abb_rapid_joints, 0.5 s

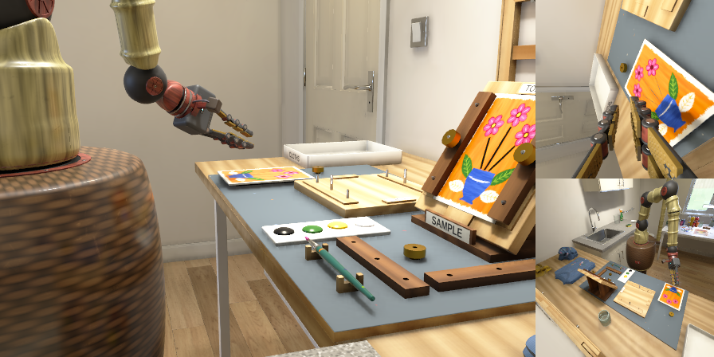R joints -47 12 51 102 -137 50 70, 553 347 117, 87 16 -48, -44 -23 -87, 18. Torso joints 245. Base. Camera -35 -666 270, 53 82 -21, 84 -54 -1
MoveAbsJ [-46.9,11.9,51.1,102.3,-137.2,50.4,70.3], vmax, fine, tool0;
g_MoveTo 18.0;
Set_torso [244.9];
Set_base [0.0,0.0,0.0];

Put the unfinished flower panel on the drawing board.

MoveAbsJ [-40.9,10.2,53.4,91.5,-124.9,33.4,116.6], vmax, fine, tool0;
Set_base [0.0,-0.1,0.0];
